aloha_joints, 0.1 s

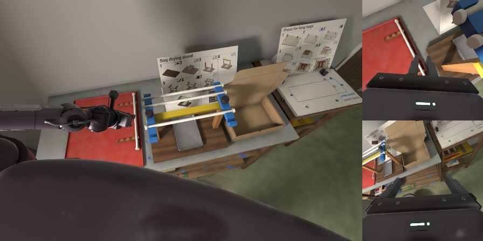R joints 70 132 -88 110 -33 44 -105, 320 -524 404, 64 42 -64, 33 -91 -26, 110. L joints 71 89 -120 120 -5 -29 -90, 414 350 178, 59 -3 -81, -5 -100 -1, 18. Torso joints 912. Base. Head 17 60. Camera 116 20 806, 47 15 -87, 30 -96 0
[1.232, 1.549, -2.098, 2.095, -0.082, -0.515, -1.567, 0.16, 1.227, 2.295, -1.542, 1.916, -0.581, 0.771, -1.827, 1.00, 0.912, 0.000, 0.000, 0.000, 0.301, 1.050]

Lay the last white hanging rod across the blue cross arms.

[1.113, 1.314, -2.130, 1.924, 0.117, -0.742, -1.338, 0.16, 1.227, 2.297, -1.543, 1.916, -0.580, 0.773, -1.828, 1.00, 0.912, 0.000, 0.000, 0.000, 0.300, 1.050]
